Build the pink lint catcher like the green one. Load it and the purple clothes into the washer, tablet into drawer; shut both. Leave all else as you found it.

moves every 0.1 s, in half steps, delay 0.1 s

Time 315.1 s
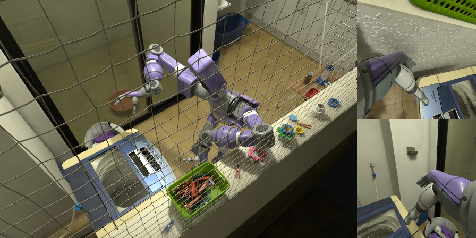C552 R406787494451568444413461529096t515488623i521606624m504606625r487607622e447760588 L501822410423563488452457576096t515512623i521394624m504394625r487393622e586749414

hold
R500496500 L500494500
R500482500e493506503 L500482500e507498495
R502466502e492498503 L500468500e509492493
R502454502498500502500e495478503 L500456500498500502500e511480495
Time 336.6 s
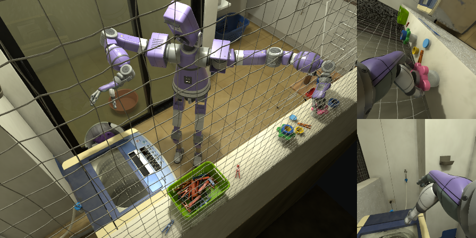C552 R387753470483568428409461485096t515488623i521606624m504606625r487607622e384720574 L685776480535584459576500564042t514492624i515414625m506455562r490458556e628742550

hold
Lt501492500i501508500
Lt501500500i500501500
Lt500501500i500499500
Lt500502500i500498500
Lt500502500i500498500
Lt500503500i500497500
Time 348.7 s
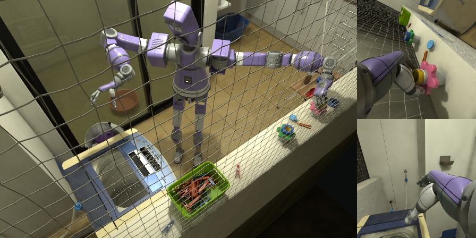C552 R387753470483567428409461485096t515488623i521606624m504606625r487607622e384720574 L685770480535584458577500564036t515489624i515418626m506457572r490459564e628743547

Lr500500501
Lr500500501
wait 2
L497486504
L495472505
L493470505
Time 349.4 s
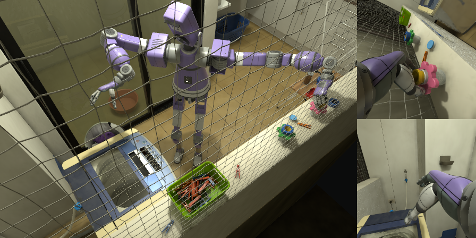C552 R387753470483568428409461485096t515488623i521606624m504606625r487607622e384720574 L685769480535584458577500564037t515489624i515418626m506456574r490460566e628743547

L493476503
L497486504
hold
hold
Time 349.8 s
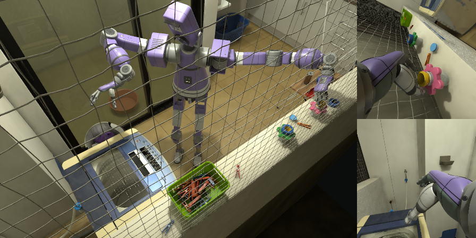C552 R387753470483567428409461485096t515488623i521606624m504606625r487607622e384720574 L684764481535584458577500564037t515489624i515418626m506456574r490460566e628742548

Lt500497500i500502500
Lt500492500i500508500
Lt500488500i500512500
Lt500489500i500512500
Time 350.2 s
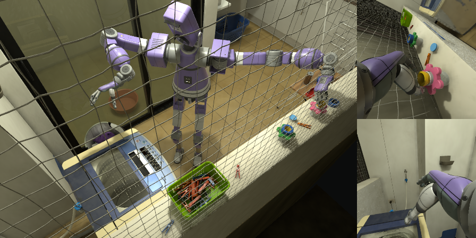C552 R387753470483568428409461485096t515488623i521606624m504606625r487607622e384720574 L684764481535584458577500564030t516484624i515423626m506456574r490460566e628742548

Lt500491500i500506500
Lt500497500i500504500
Lt500497500
Lt500497499i500506499r500500499
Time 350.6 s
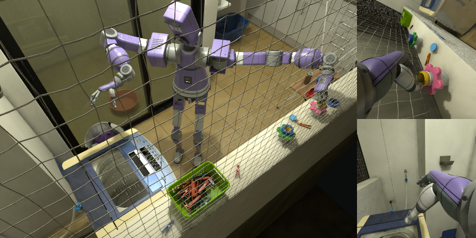C552 R387753470483567428409461485096t515488623i521606624m504606625r487607622e384720574 L684764481535584458577500564016t516475625i515432626m506456574r490460566e627742548

Lt499499500i499501500r499500500
Lr500500501
Li500498500r500500501
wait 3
L498502500
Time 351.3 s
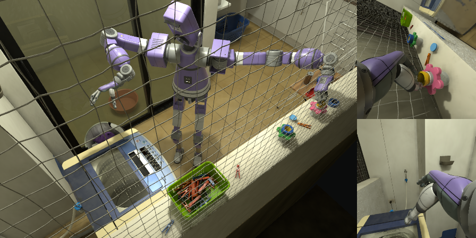C552 R387753470483567428409461485096t515488623i521606624m504606625r487607622e384720574 L684764481535584458577500564014t515474625i515433625m506456574r490460567e627742548

L498506498
L500508498
L500508500
L500508500
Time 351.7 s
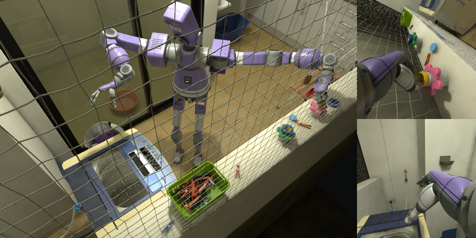C552 R387753470483567428409461485096t515488623i521606624m504606625r487607622e384720574 L684764481535584458577500564014t514474625i515433625m506456574r490460567e628742548

L502510500t501499500
L502512500
L502512500
L502514498t503500500
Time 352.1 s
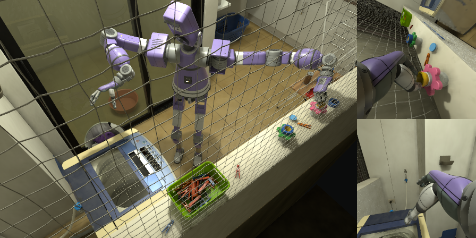C552 R387753470483568428409461485096t515488623i521606624m504606625r487607622e384720574 L684765481535584458577501564013t513473624i515433625m506456574r490460567e628743549

L502516498t504500500
L504518499t505501500
L504516501t506501501i500501500
L502502500500500500500t507501501
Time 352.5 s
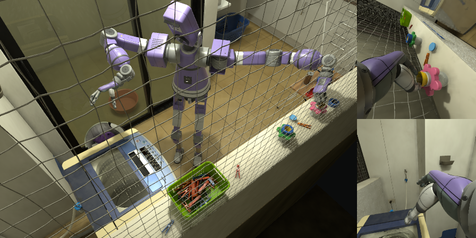C552 R387753470483568428409461485096t515488623i521606624m504606625r487607622e384720574 L684766481535583457577501564013t511473624i515433625m506456574r490460567e628743550

Lt508501501
Lt508500501
hold
L502504502502500500500t508501500
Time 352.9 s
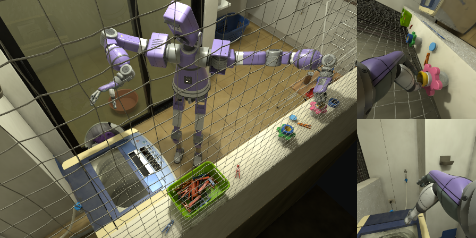C552 R387753470483568428409461485096t515488623i521606624m504606625r487607622e384720574 L684766481535583457577500564013t513473624i515433625m506456574r490460567e628743550

L502504500
hold
L502504500
L502498502502496502500t507500501
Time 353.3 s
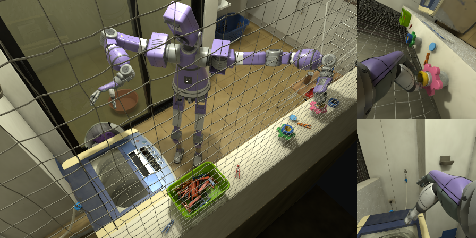C552 R387753470483568428409461485096t515488623i521606624m504606625r487607622e384720574 L684766481536583458577500564013t515473624i515434625m506456574r490460567e628743550

L500492500502490502500
L500494500500480500500
L498498498500472500500t503500500
L496502499500466500500t501500500
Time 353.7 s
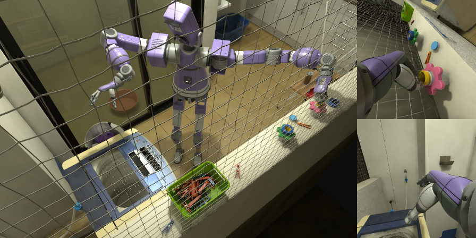C552 R387753470483568428409461485096t515488623i521606624m504606625r487607622e384720574 L684765481540584462570499572014t520474625i515434625m506456574r490460567e628743553

L496502497500464500500t500499500
L496504497498464500500t499500500
L497504495498464502500
L499502496500466502500t500500499
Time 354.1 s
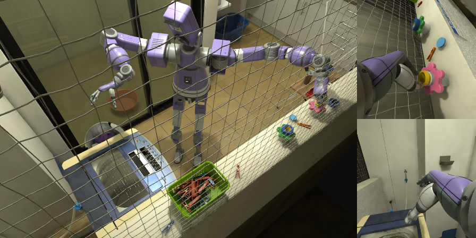C552 R387753470483567428409461485096t515488623i521606624m504606625r487607622e384720574 L683765481548584473549499587013t516473625i515434625m506456574r490460567e628743564

L499502496500466500500t501499500
L499500496500472500500
L498502498498480500500
L500504498498488500500
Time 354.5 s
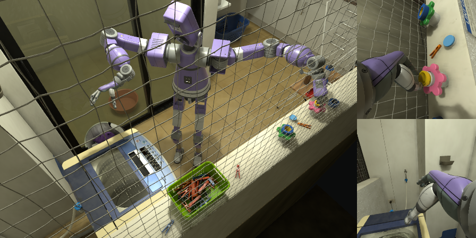C552 R387753470483567428409461485096t515488623i521606624m504606625r487607622e384720574 L683765480552584485529500596013t515473625i515434625m506456574r490460567e627740568

L500508500500494500500
L500512500
L500514500t504500500
L500516500t506500500
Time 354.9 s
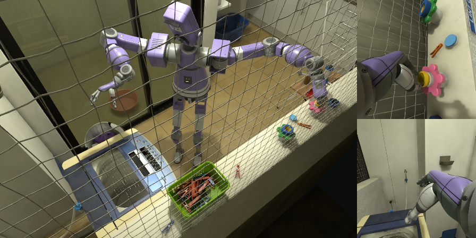C552 R387753470483567428409461485096t515488623i521606624m504606625r487607622e384720574 L683766481553584486524500597013t511473624i515434625m506456574r490460567e626739570

L500518498t508500500
L500518498t509500500
L500518500t510500500
L502514500
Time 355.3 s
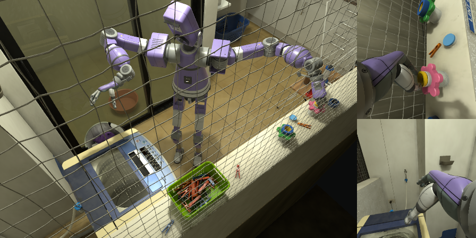C552 R387753470483567428409461485096t515488623i521606624m504606625r487607622e384720574 L683768481553583486524500597014t512474624i515433625m506456574r490460567e626739570

L502512498t509499501
Lt510499501
Lt511499501
L500508498
R502500498 L498496498t512499501
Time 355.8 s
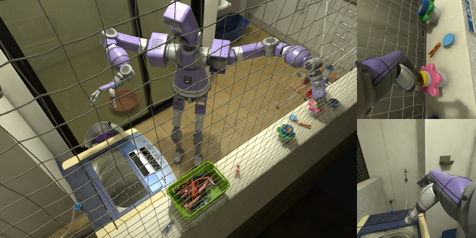C552 R387753470483568428409461485096t515488623i521606624m504606625r487607622e384720574 L683768481553583487524500597014t512473624i515433626m506456574r490460567e626739570

L493484495
L477486491t510499500
L463494487
L467502489
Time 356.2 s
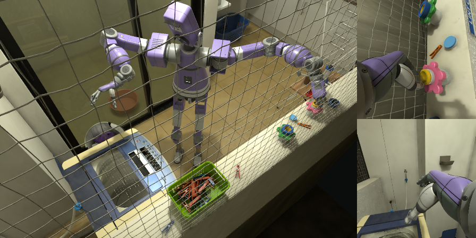C552 R387753470483568428409461485096t515488623i521606624m504606625r487607622e384720574 L681766480553584487525500597013t522473625i515433625m506456574r490460567e626738570

L479506493
L490510497t499500500
L496514497t498500500
L498516498t498500500
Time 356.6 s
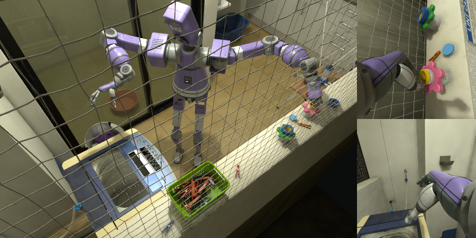C552 R387753470483567428409461485096t515488623i521606624m504606625r487607622e384720574 L676766478553584487524500597013t522473625i515433625m506456574r490460567e626737572

L500518498t497500500
L504522499
L506524499t500499500
hold
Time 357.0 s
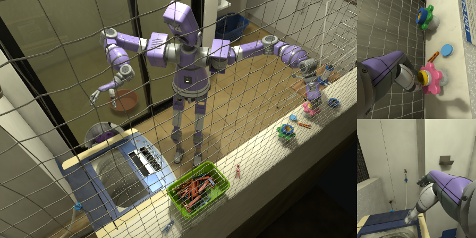C552 R386753470483567428409461485096t515488623i521606624m504606625r487607622e384720574 L675768478553584486524500597014t513473624i515433626m506456574r490460567e626738572

Lt506499501
Lt508499501
Lt510499501
Lt511499501
L504510499t512499501
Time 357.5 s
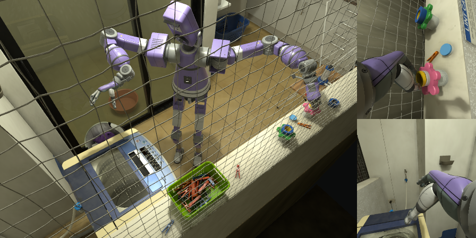C552 R386753470483568428409461485096t515488623i521606624m504606625r487607622e384720574 L675769478554583487524500597014t510473624i515432626m506456574r490460567e626738572

L504504499t512502500i501499499
L507504497t512509500i501493499
Lt510516500i501487499
Lt509517500i500489500
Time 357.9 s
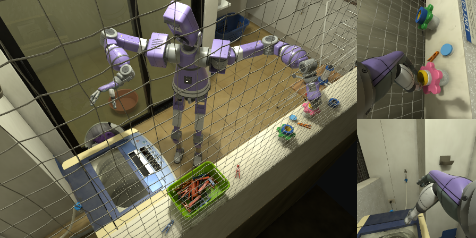C552 R387753470483568428409461485096t515488623i521606624m504606625r487607622e384720574 L675768478553583487525500597016t515474624i516431625m506456574r490460567e626738572

Lt508514500i499495500
Lt509509500i499499501
L502508500
L498496498t508500501
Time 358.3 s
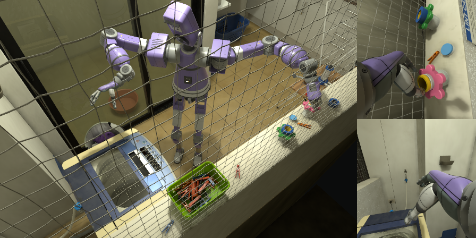C552 R387753470483567428409461485096t515488623i521606624m504606625r487607622e384720574 L676768478553584487525500597039t515492624i515420625m506456574r490460567e626738572

L493484493t508498501
L478486481t506495501
L463492473t502495501
L461496472t494495500
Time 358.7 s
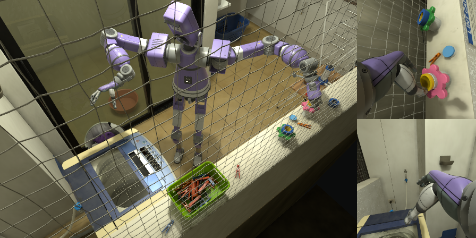C552 R387753470483567428409461485096t515488623i521606624m504606625r487607622e384720574 L673766476553584487525500597038t523492625i515420626m506456574r490460567e626737571

L467498479t492496500
L482500487
L495498495
hold
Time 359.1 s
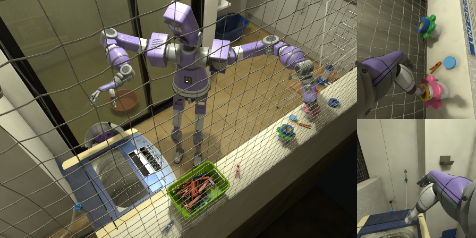C552 R387753470483567428409461485096t515488623i521606624m504606625r487607622e384720574 L667765472553584487525500597033t516486625i515420626m506456574r490460567e626736570

L500500500
L500502498
L503508494
L506514489
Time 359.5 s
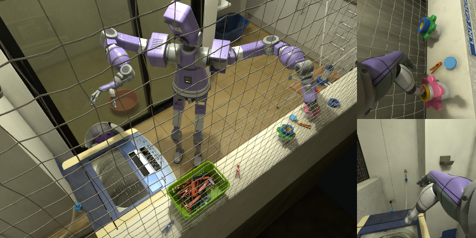C552 R387753470483567428409461485096t515488623i521606624m504606625r487607622e384720574 L667765471553584487525500597033t515486625i515420626m506456574r490460567e626736569

L506514489
L503514494
L502516498
L502518498
